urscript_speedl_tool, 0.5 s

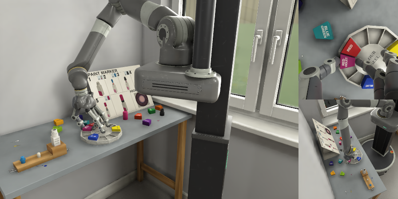R -309 499 1079, 9 99 7, 96 -7 -26, 40, tips 0 -34 176, 30 95 176, 0 29 178, -30 96 176. Camera 541, 0 31 95, 100 -1 0

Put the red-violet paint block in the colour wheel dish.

speedl(in_tool([0.003, 0.003, -0.022, 0.00, 0.00, 0.00]), a=5)
rq_move(163)
set_thumb([0.000, -0.012, 0.000])
set_index([0.000, 0.030, -0.016])
set_middle([0.000, 0.021, 0.000])
set_ring([0.000, 0.030, -0.018])
